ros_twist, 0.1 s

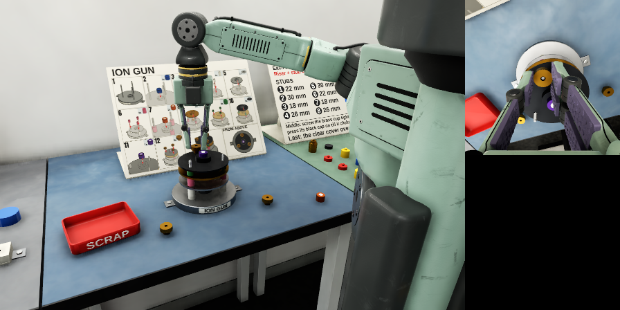R 711 127 128, 0 0 -100, -26 -97 0, 22. Base. Camera -15 299 418, 86 -31 -40, -34 -94 1

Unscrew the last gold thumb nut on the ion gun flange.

twist: {linear: {x: -0.004, y: -0.008, z: 0.001}, angular: {x: -0.03, y: 0.06, z: 2.04}}
gripper: {position: 0.018}
cmd_vel: {linear: {x: 0.000, y: 0.000}, angular: {z: 0.00}}
